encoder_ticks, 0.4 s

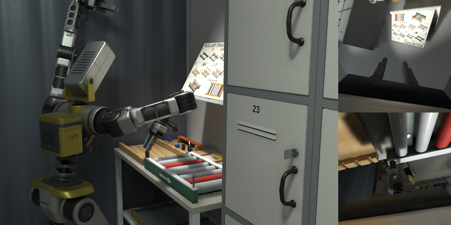R joints 121 55 -122 120 -46 82 77, 280 -181 107, -47 22 -86, -41 -91 0, 32. L joints 168 -7 129 19 111 102 162, 312 43 757, 40 -87 -28, 88 45 -13, 41. Torso joints 357. Camera -979 -1347 551, 76 63 -16, 63 -77 -1
3428,2673,660,3411,1524,2983,2924,32,3961,1969,3518,2262,3312,3211,3896,41,357

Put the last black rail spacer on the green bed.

3516,2652,704,3361,1556,3078,2915,29,3957,1973,3518,2251,3312,3209,3901,41,356
